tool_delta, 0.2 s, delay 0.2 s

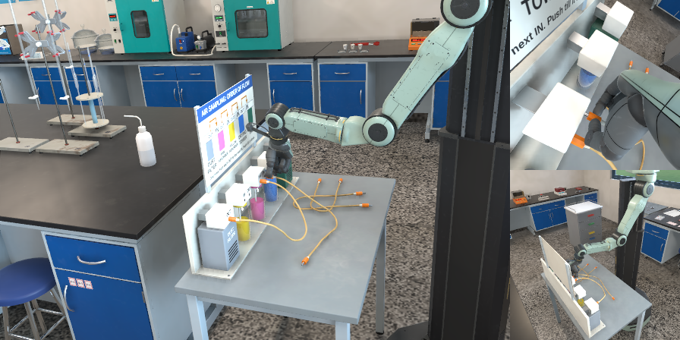R -5 734 1620, -28 93 -25, 34 34 87, 0, tips 22 42 128, 25 68 131, 8 54 75, -13 51 68. Base. Camera 895, -3 39 92, 100 9 0

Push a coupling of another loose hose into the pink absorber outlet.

R507498501500499500500t503521489i505478483m500500500r500499500 B500500500
